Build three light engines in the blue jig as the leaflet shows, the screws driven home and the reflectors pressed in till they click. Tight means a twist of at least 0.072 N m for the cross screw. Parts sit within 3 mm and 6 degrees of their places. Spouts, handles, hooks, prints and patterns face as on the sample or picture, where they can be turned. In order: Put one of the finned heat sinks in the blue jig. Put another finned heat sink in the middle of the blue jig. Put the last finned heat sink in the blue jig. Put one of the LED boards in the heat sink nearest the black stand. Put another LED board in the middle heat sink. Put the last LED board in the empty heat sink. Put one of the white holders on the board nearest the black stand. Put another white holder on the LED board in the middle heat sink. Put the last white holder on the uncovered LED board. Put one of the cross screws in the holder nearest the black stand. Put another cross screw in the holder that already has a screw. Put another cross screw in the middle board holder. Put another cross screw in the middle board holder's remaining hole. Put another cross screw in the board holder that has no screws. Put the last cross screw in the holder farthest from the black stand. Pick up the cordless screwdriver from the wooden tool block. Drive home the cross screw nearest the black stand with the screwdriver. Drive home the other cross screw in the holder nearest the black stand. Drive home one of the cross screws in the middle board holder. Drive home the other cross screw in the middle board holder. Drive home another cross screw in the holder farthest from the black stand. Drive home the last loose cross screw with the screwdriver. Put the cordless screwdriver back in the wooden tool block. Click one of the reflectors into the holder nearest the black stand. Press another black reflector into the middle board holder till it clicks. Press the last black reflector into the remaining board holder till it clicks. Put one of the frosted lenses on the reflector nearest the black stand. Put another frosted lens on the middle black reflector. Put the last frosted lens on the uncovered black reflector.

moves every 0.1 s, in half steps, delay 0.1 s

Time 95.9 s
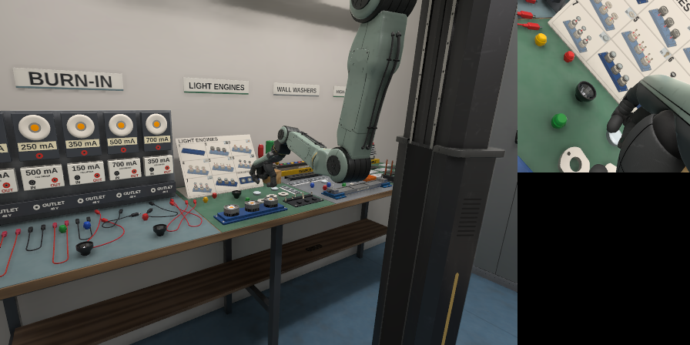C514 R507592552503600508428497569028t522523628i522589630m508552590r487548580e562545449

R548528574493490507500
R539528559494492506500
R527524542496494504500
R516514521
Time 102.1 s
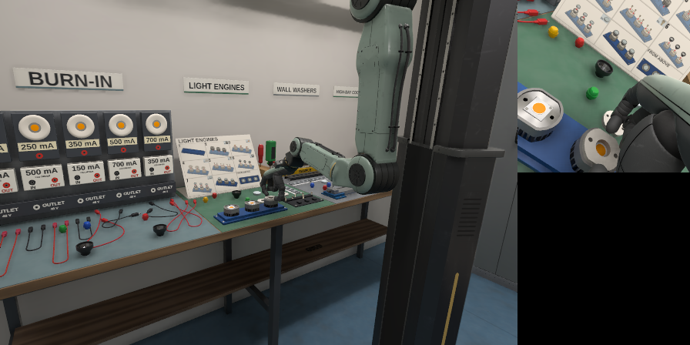C514 R513599529494600500444497583027t522524629i522588631m508553585r487548576e571546427

Ri500500499m500500502
Rr500500501
R500498500
R498488500
R496476498500498498500i499501500
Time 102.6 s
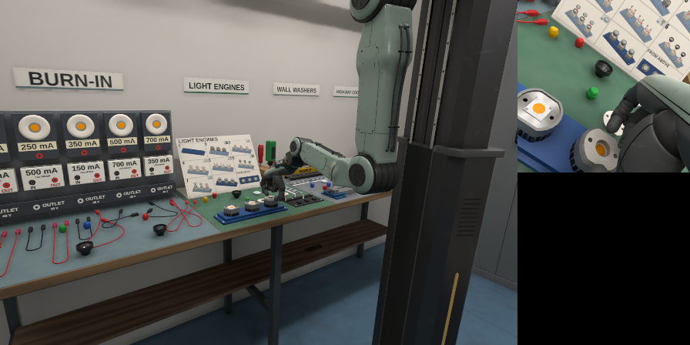C514 R513599529494600500444497583027t522524629i522588630m508552589r487548580e571546427

R490462497500492496500
R483458491499490492500
R477470488499490492500
R473484488500492494500
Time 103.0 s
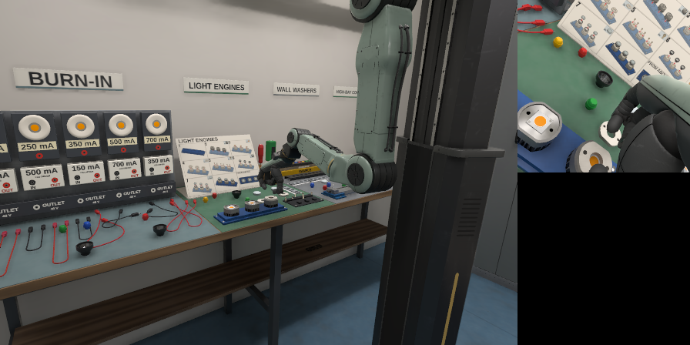C514 R511591528498600500440499580027t522524629i522589630m508552589r487548580e570546429

R483494493
R494498496
hold
R500500500
B500500499
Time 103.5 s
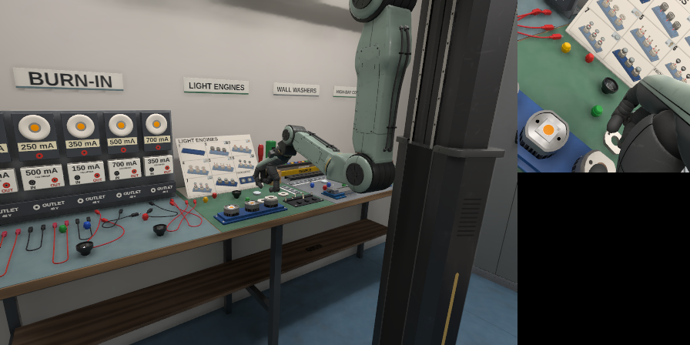C514 R508590526500600500437500578027t522524629i522589630m508552589r487548580e570546431

B500500494
B500500485
B500500474
R502500502 B500500463
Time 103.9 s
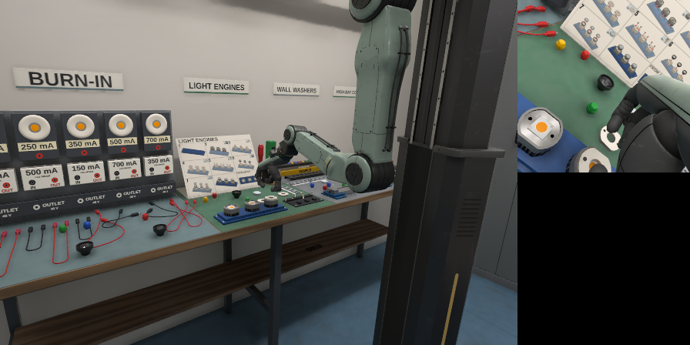C514 R510590529500600500440500580027t522524629i522589630m508552589r487548580e570546431

B500500455
B500500448
B500500443
B500500439
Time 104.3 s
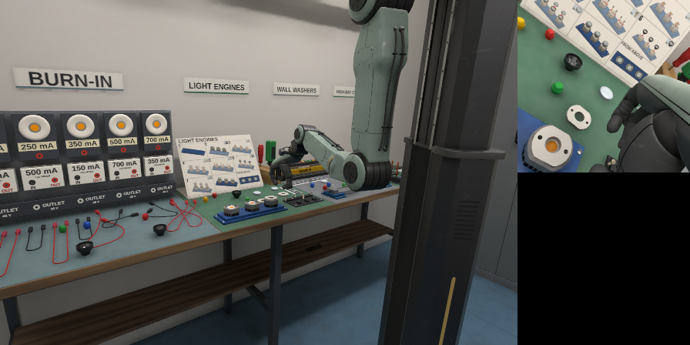C514 R525590539500600500452500588027t522524629i522589630m508552589r487548580e569546433

B500500438
B500500439
B500500441
B500500445
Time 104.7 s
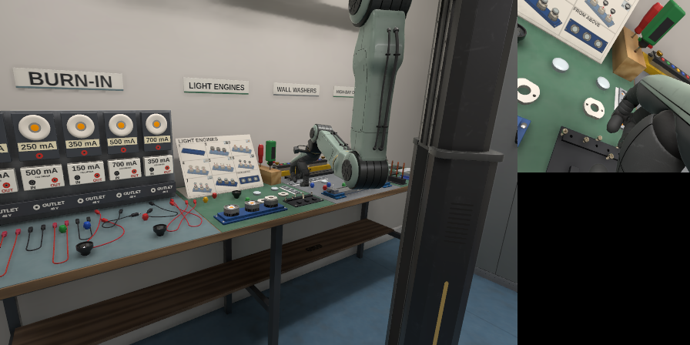C514 R545590549500600500469500595027t522524629i522589630m508552589r487548580e569546437

B500500451
B500500459
B500500468
B500500478
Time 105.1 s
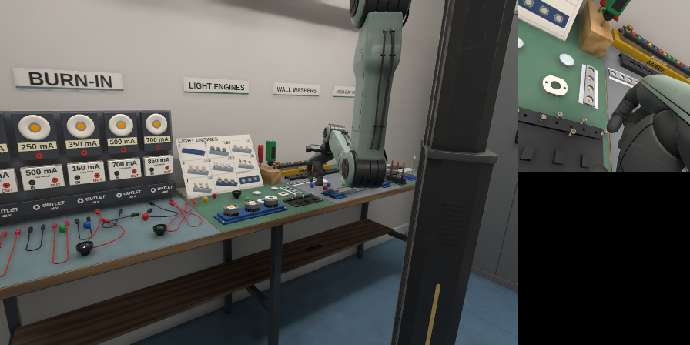C514 R562590554500600500483500599028t522524629i522589630m508552589r487548580e570546440

B500500489
R497500500
hold
hold
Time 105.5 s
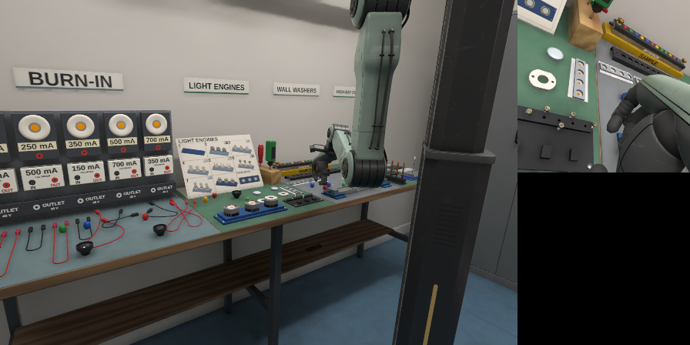C514 R565590555500600500486500599027t522524629i522589630m508552589r487548580e570546441

hold
R483494510502494496500
R462490519503486490500
R445492529502480486500
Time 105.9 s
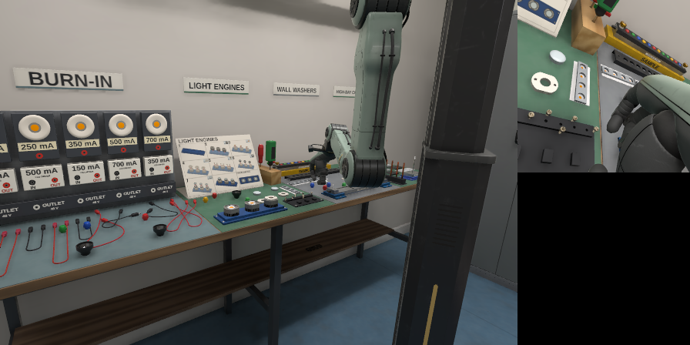C514 R563589556502600501483500598027t522524629i522589630m508552589r487548580e570546441

R432498536504476485500
R426504537507474483500
R428510536508474484500
R429516535510474486500
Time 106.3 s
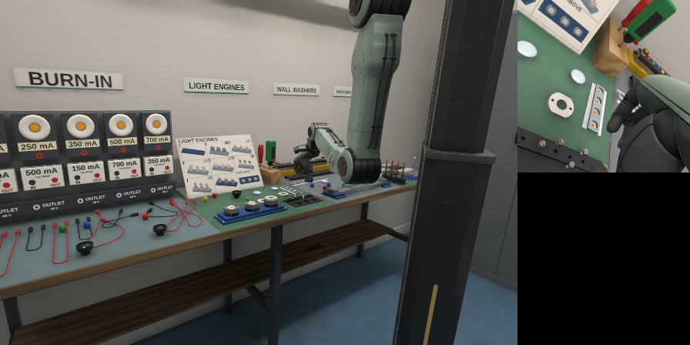C514 R548589564515599506465500594028t522524629i522589630m508552589r487548580e569546449

R431522534510474486500
R435528533510474486500
R442534529511476488500
R455532522510480490500
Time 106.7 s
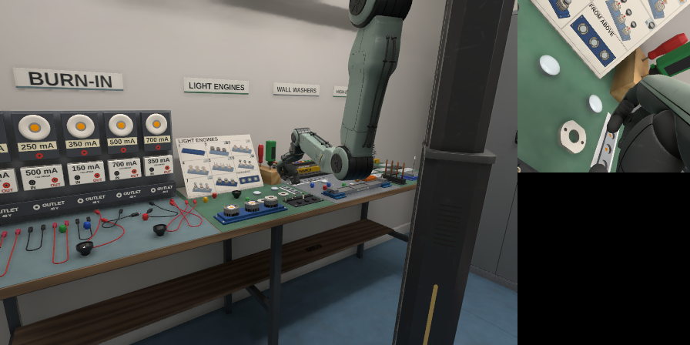C514 R534594572524596516448499585028t522524629i522589630m508552589r487548580e566546457

R470526514508486494500
R486514508
hold
hold
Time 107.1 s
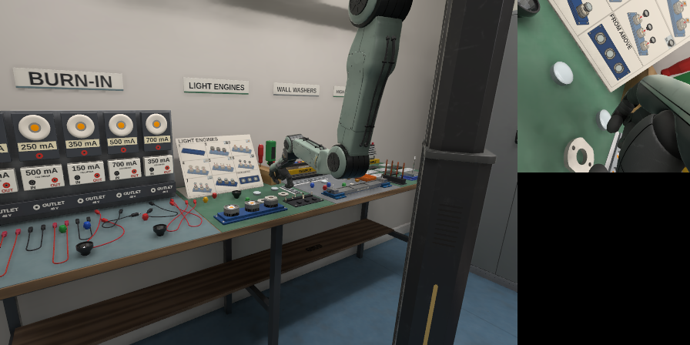C514 R528599575526594522441498581028t522524629i522589630m508552589r487548580e565545459

hold
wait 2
R502500499
R503500500
hold
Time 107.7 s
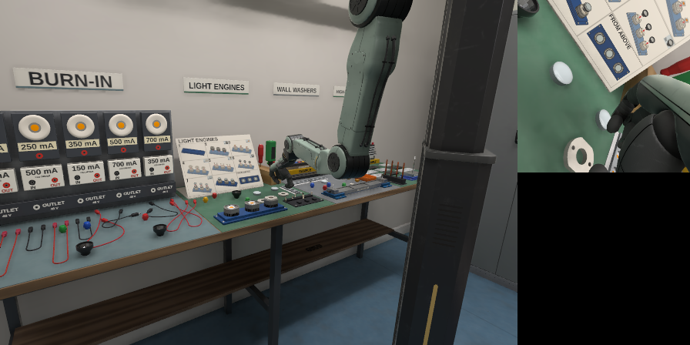C514 R529599575526594522441497581028t522524629i522589630m508552589r487548580e565545459

hold
hold
R502520503500498500500
R506538505
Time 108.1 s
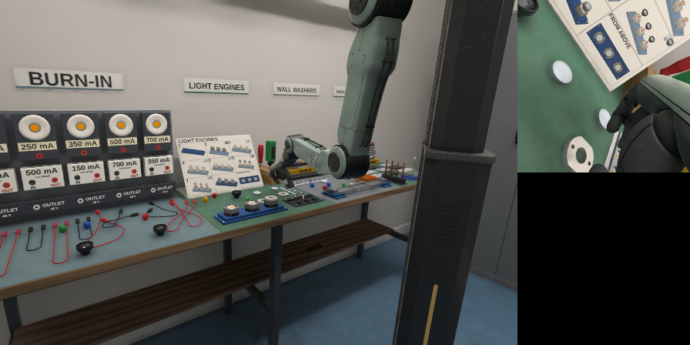C514 R529599575526594522441497580028t522524629i522589630m508552589r487548580e565545459

R506542505
R503534505
R502526503
R500518500
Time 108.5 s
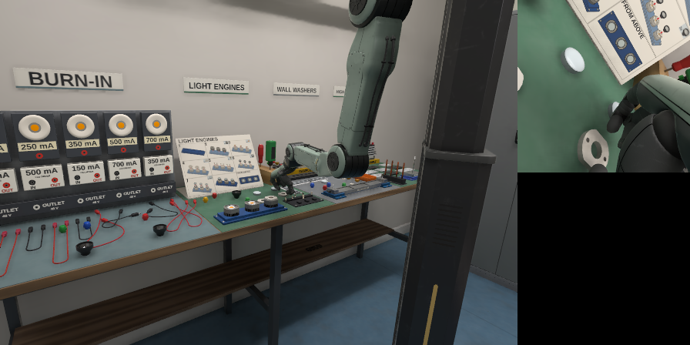C514 R530608576526594522440498580028t522524629i522589630m508552589r487548580e565545460

R500508500
hold
R500500500
Rt500502499i500499500
Rt500506499i500495500
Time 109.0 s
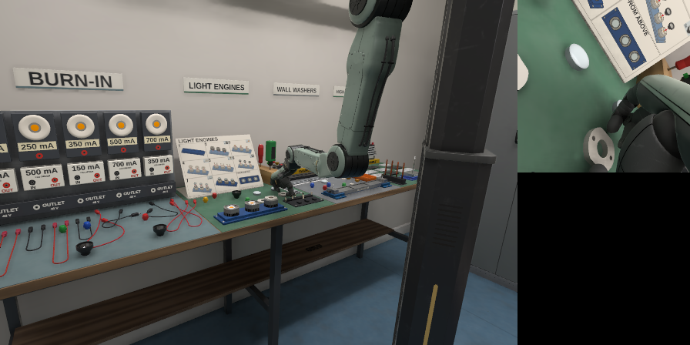C514 R530609576526594522440497580027t522524629i522589630m508552589r487548580e565545461

Rt500505500
Rt500504500i500495500
Rt500499500i500500501
Rt500500499i500498499r500500499
Rt501502499i501496498m500500497r500500497
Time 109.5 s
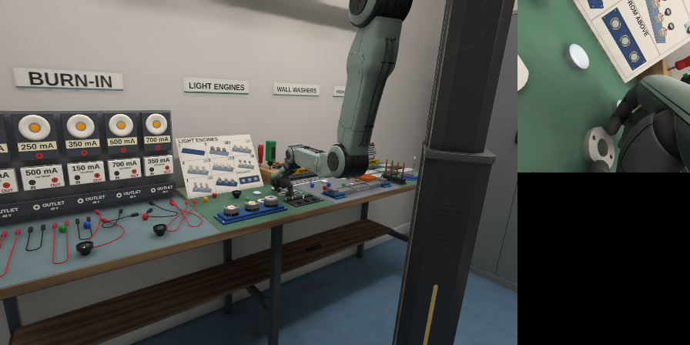C514 R530609576526594523440497580021t522528629i522585631m508552589r487548580e565545461

Rt501504499i501495498m500500496r500500496
Rm500500496r500500496
Rt501506499i501494499m500500496r500500497
Rm500500496r500500497
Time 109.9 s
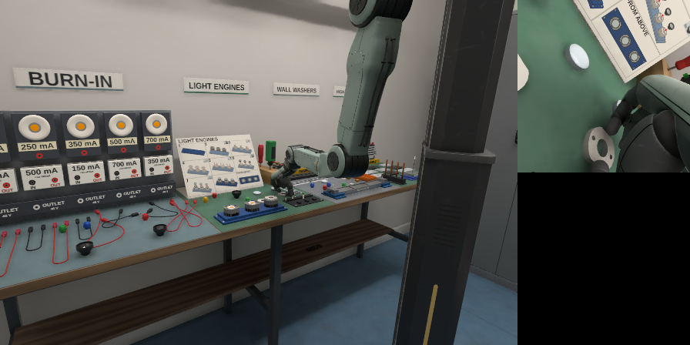C514 R530609576526594522440497580021t522528629i523584630m508553585r487548576e565545461

Ri501493498m500500496r500501497
Rt500506498m500500496r500501497
Rm500500496r500501497
R502494499
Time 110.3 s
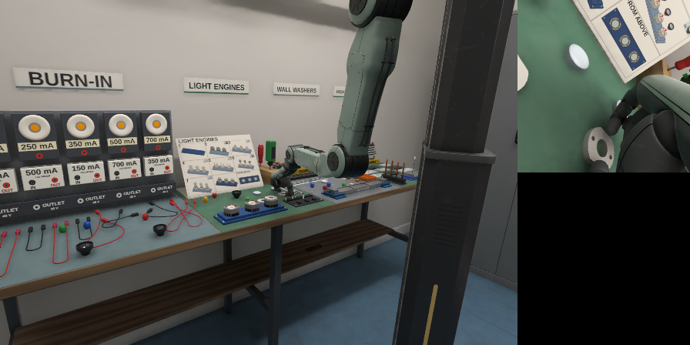C514 R530609576526594523440497580021t522528629i523584631m508553580r487549572e565545461

R500484497m500501497r500501497
R494468492
R486456480
R476448458499502498500r500502499
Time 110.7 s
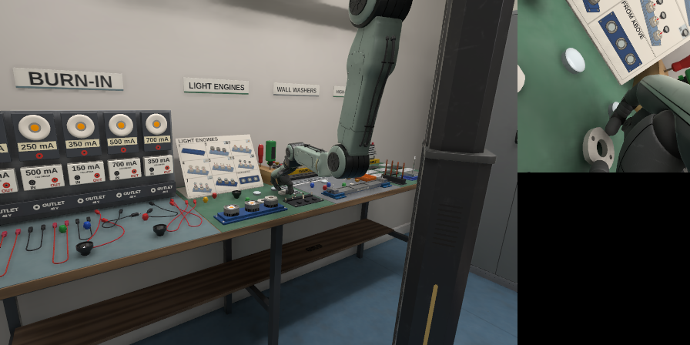C514 R530606575526594523440497580022t522528629i523584631m508554576r486550568e565545459

R466448441499504498500
R458456430
R453466423500502500500
R451476420
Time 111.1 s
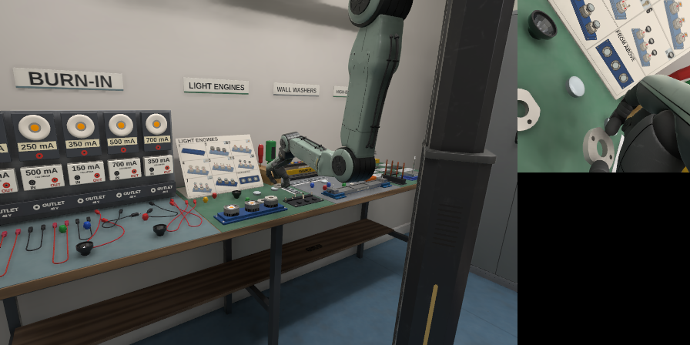C514 R523595563527594522441497581022t522528629i523584631m508554576r486552567e567546452

R450484418500504500500
R448492416
R447498415498502501500
R450502415498502501500
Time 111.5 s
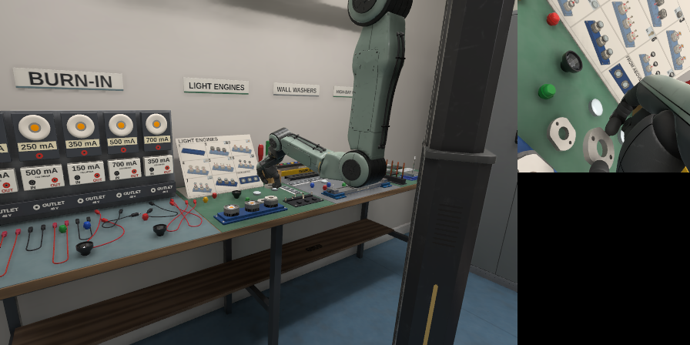C514 R512591545527594522443497582022t522528629i523584631m508554576r486552567e571546443

R450506415498502501500
R451510420497502500500
R454514427497502500500
R463516440498502501500
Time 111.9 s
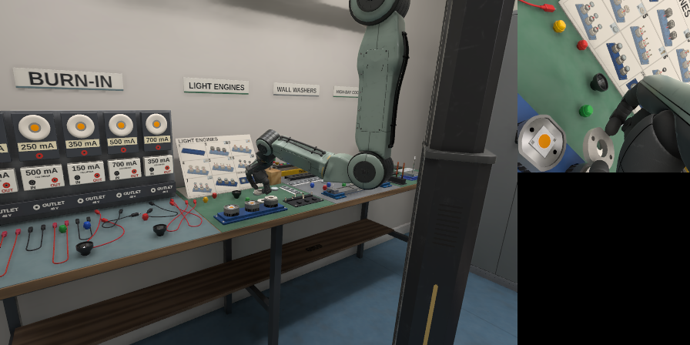C514 R501592527527594522445497583022t522528629i523584631m508554576r486552567e575546441

R476514458
R488508479
hold
hold
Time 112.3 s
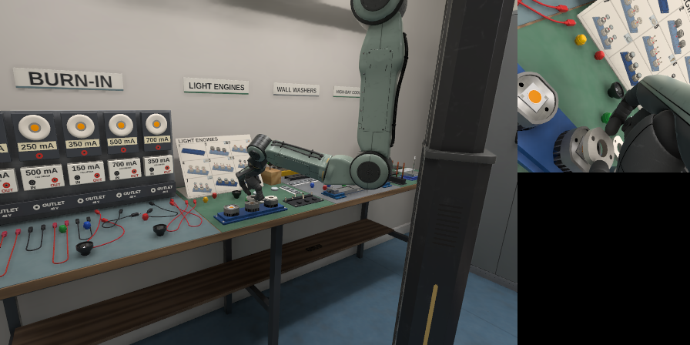C514 R495594518527594521446497584022t522528629i523584631m508554576r486552567e575546441

hold
hold
hold
R499508498500502500500
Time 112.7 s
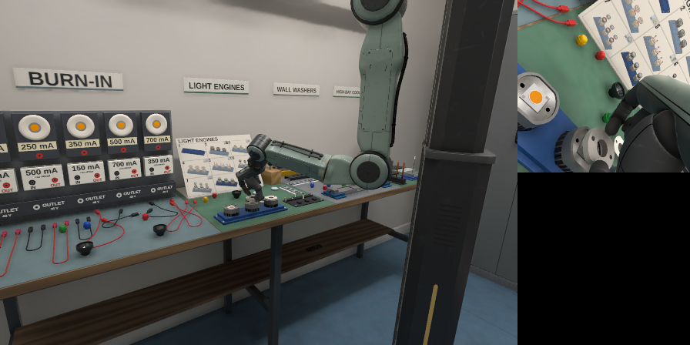C514 R495594518527594521446497584022t522528629i523584631m508554576r486552567e575546441

R495518496500504503500
R496518498
R499514498t501505499i501495499
Rt500502500i500498500
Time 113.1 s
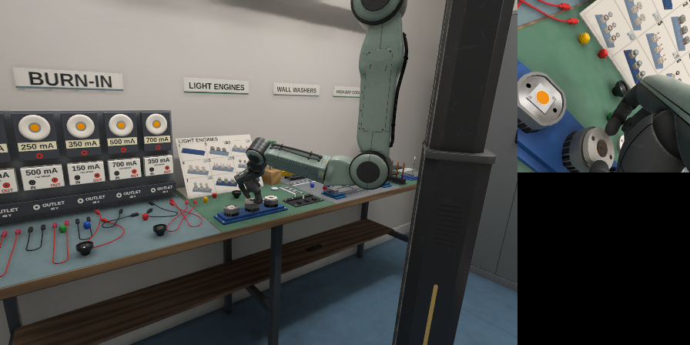C514 R495598517526594520447497585022t522528629i523584631m508554576r486552567e575546442

R500502500t500499500i500501500
hold
Rt500498500i500502500
Rt500497500i499504500m500499505r500498504
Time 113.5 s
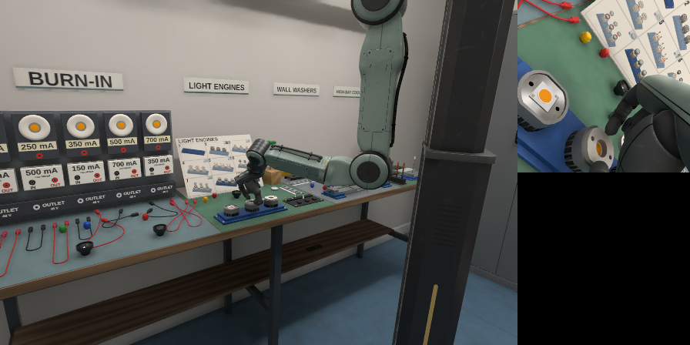C514 R495598517526594520447497585023t522527629i523584631m508554576r486552567e575546442

Rm500498508r500497507
Rm500498509r500497508
Rm500500507r500499507
Rm500501505r500500505
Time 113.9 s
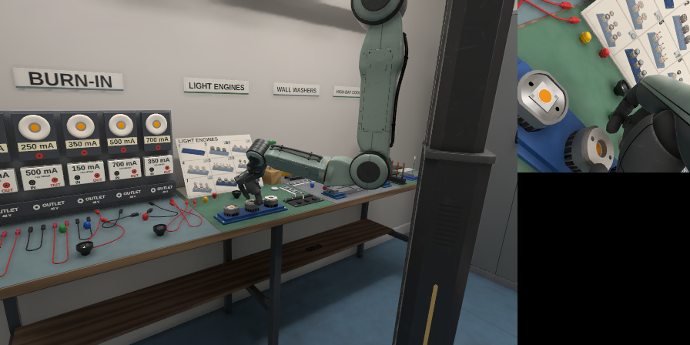C514 R495598517526594520447497585026t522525629i522588631m508551585r487549575e575546442

Rm500501503r500500503
Rr500500502
Rm500500501
R501498502
R502488503498492501500
R504478509497484502500t500499500i500501500
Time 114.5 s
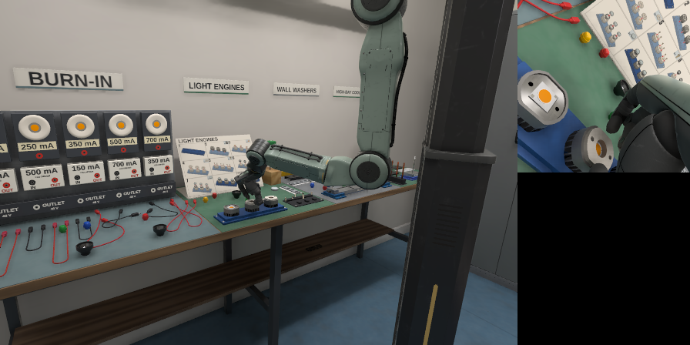C514 R495598517526594520447497585027t522525629i522588631m508552589r487549580e575546442

R507476517496476505500t500498500i500502500
R510480525496468505500
R512486531495464506500
R510490532495464506500
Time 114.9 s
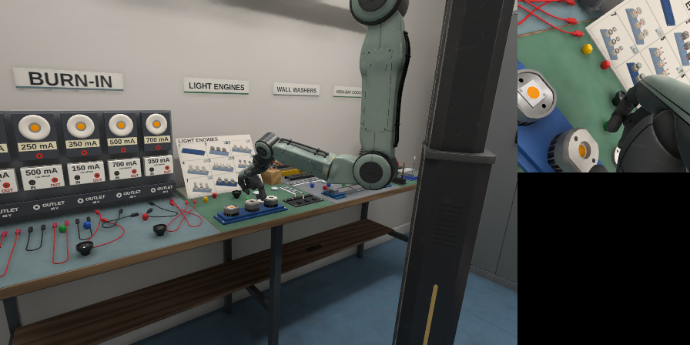C514 R496594521520596522433497574029t522523629i522590631m508552589r487549580e578546439

R511494534493464505500
R510496535493464505500
R510498535493464505500
R510500535492464503500
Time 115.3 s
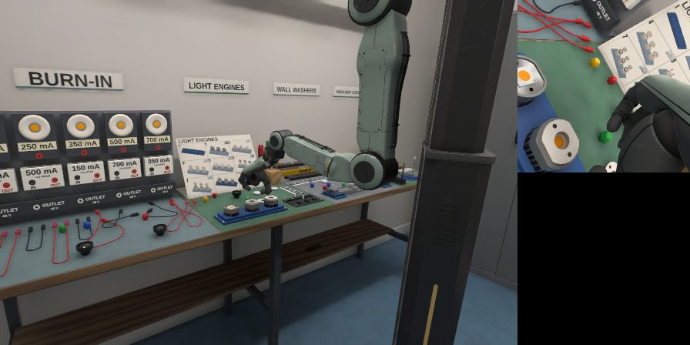C514 R498592528510597521415497553029t522523629i522590631m508552589r487549580e575546439

R511502534492464503500
R510502535492462503500
R510502535492464503500
R510504535491464501500
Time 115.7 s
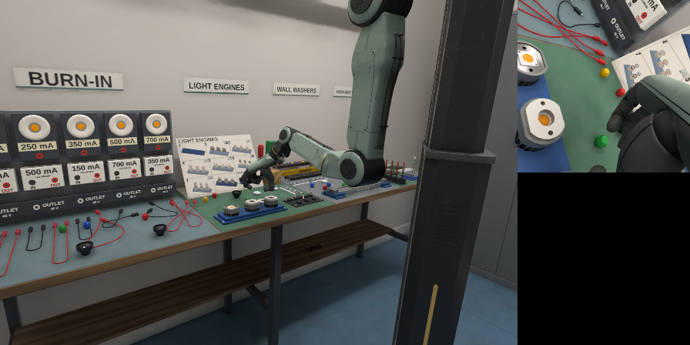C514 R500592535502599517404497527029t522523629i522590631m508552589r487549580e569546447

R510506535490464500500
R510508535490464500500
R510510535492464499500
R507512534492464499500
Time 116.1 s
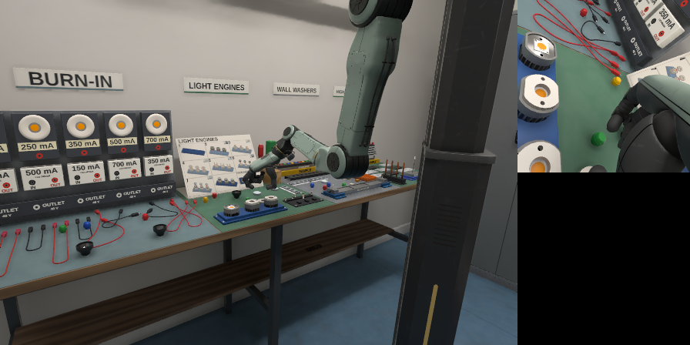C514 R502594543497599510400497500029t522523629i522590631m508552589r487549580e564545462

R507512531492464499500
R507514531490464497500
R506518530492466496500
R506518525493468497500
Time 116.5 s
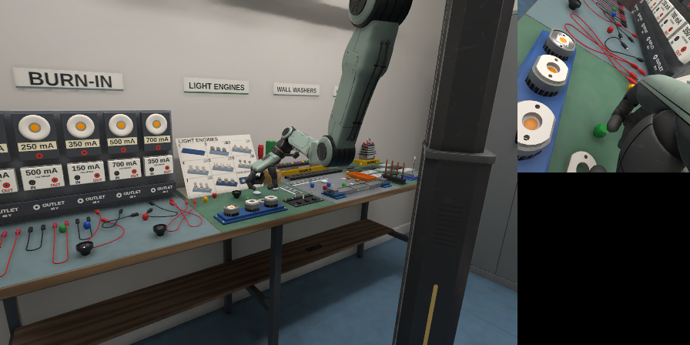C514 R503597549496600503404497472029t522523629i522590631m508552589r487549580e559540479

R503510515496480498500
hold
hold
hold
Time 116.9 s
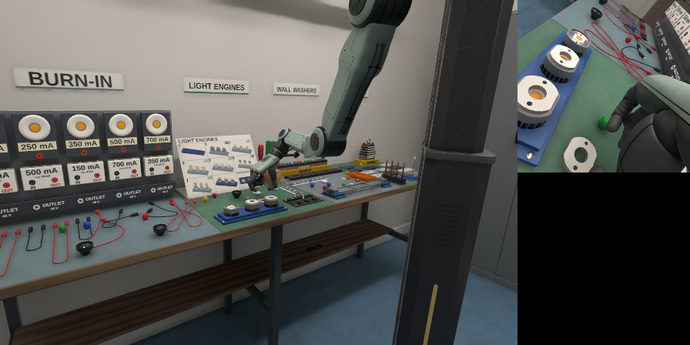C514 R504599553498600499409497458029t522523629i522590631m508552589r487549580e556535489

R501520494
R501540492500502500500
R502542489
R501534492
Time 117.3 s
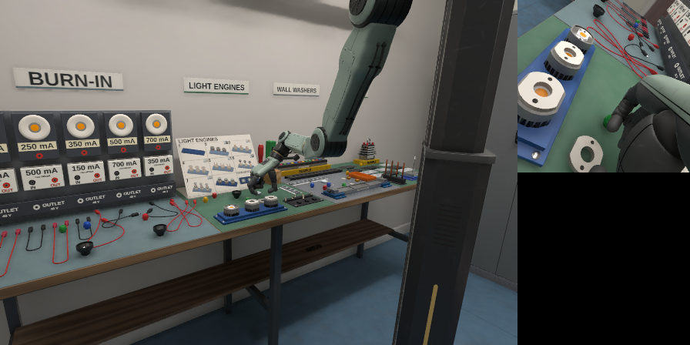C514 R504603552498600499409498459029t522523629i522590631m508552589r487549580e556535489

R501526494
R502518499
hold
R500502500
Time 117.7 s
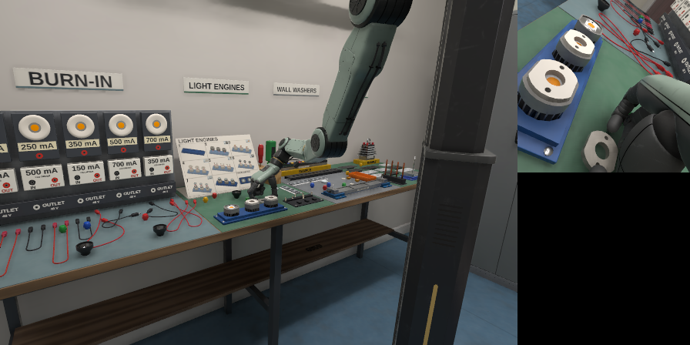C514 R505610551498600499409498459029t522523629i522590631m508552589r487549580e557535488

Rt500501500i500498500
Rt500504500i500495500
hold
Rt500504500i500496500
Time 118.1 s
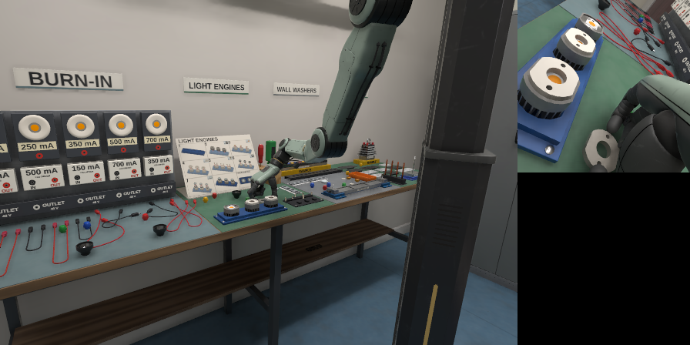C514 R505610551498600499409498459027t522524629i522588631m508552589r487549580e557535488

Rt500502499i500498499
Rt501504498i501496498m500500497r500500497
Rm500500496r500500496
Rt500505499i501495499m500500496
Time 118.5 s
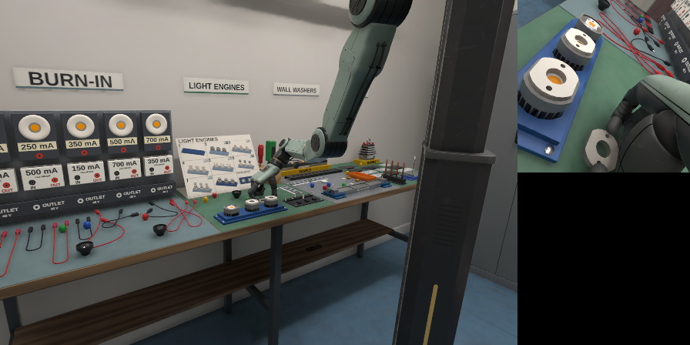C514 R505610551498600499409498459026t522525629i522587631m508552588r487549579e557535488

Ri501494499m500500496r500500497
Rt500506498i501493498m500500496r500500497
hold
R500500500t500507498m500500496r500501497
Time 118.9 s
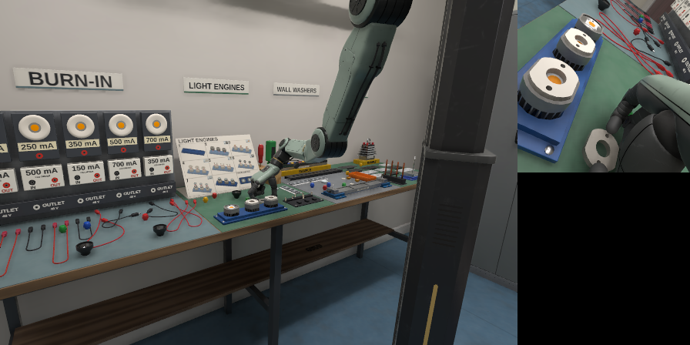C514 R505610551498600499409498459026t522525629i522587631m508552583r487549574e557535488

R500494500
R498486497m500500496r500501497
R488476484500498500500
R479466471500496500500m500501498r500501497
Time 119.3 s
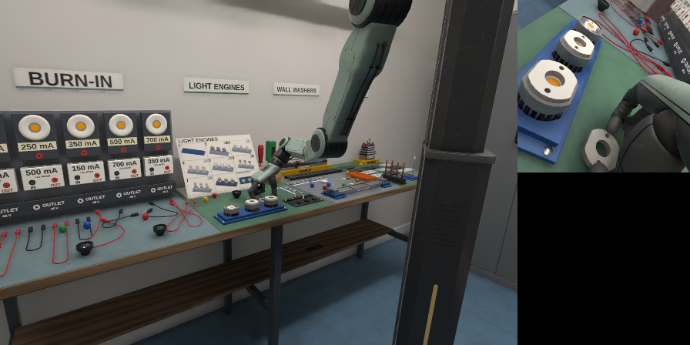C514 R504608551498600499409498459025t522525629i522587631m508553578r487550571e557536488

R469456456500494500500
R461450442498494501500
R456450433498492501500
R453454430500492500500
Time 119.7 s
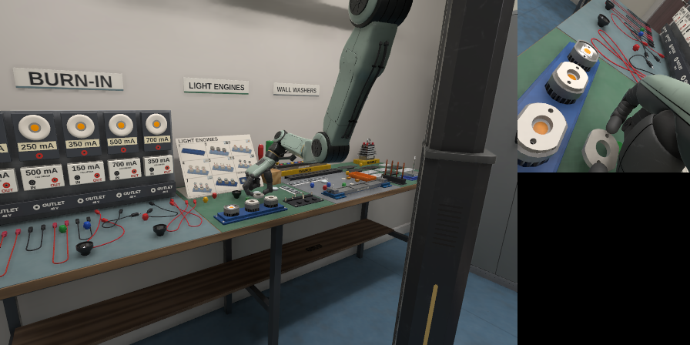C514 R498599541497600499411497455026t522525629i522587631m508553576r487551568e556539480

R452462429499492498500
R450470425497492500500
R446480423498492501500
R446492423498492501500
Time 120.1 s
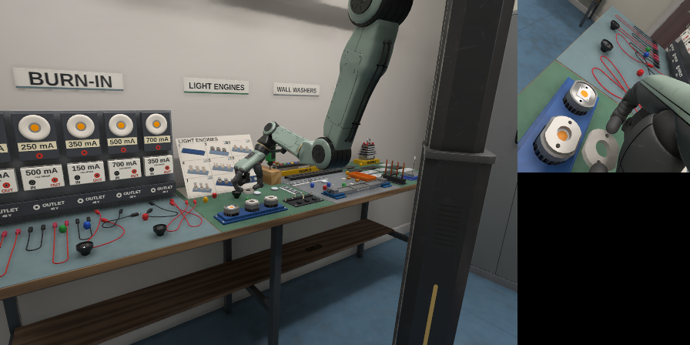C514 R487590526498600500413498450026t522525629i522587631m508553576r487551568e555542471

R450508425498492501500
R454522432498494501500
R464526449498496501500
R477524467498496501500
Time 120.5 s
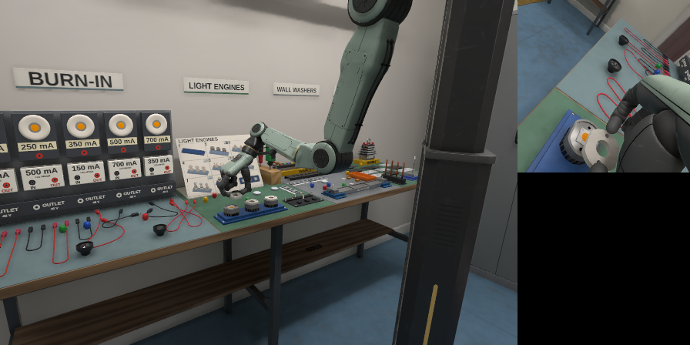C514 R476591509499600499416498445026t522525629i522587631m508553576r487551568e554543464

R491514484
hold
hold
hold
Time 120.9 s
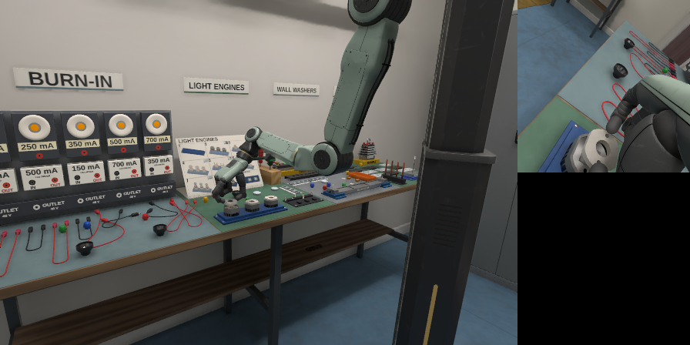C514 R473595505498600499417498444026t522525629i522587631m508553576r487551568e554543463

hold
hold
R498502501
hold
hold
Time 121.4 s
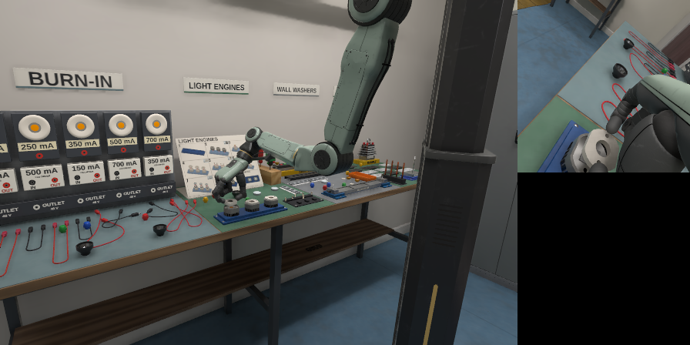C514 R473595505498600499417498444026t522525629i522587631m508553576r487551568e554543463

hold
R504508499497498500500
R507518500495498496500
R504518499
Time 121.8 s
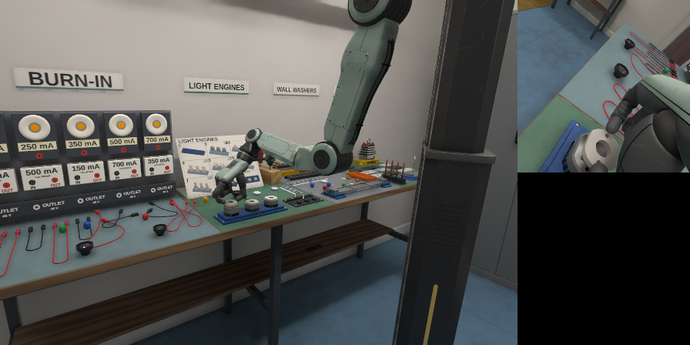C514 R474596505499600497418497443026t522525629i522587631m508553576r487551568e554543463

R502514499t501505499i501495499r500501500
R500508500t500502500i500498500r500501500
Rt500499500i500501500r500499500
Rr500499500
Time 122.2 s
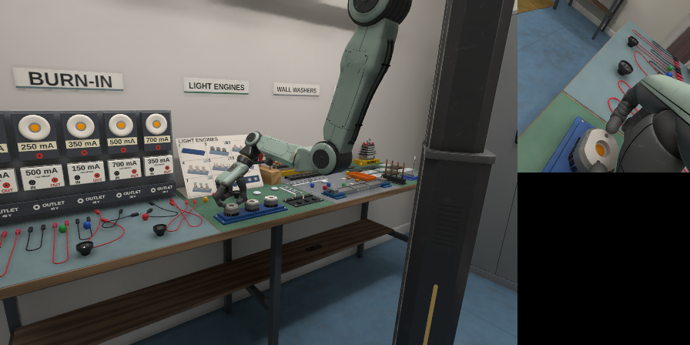C514 R474599505500600496418498443026t522525629i522587631m508553576r486552568e553543464

Rt500498500i500502500
Rm500499504r500499503
Rm500500507r500499506
Ri500501499m500500507r500499506
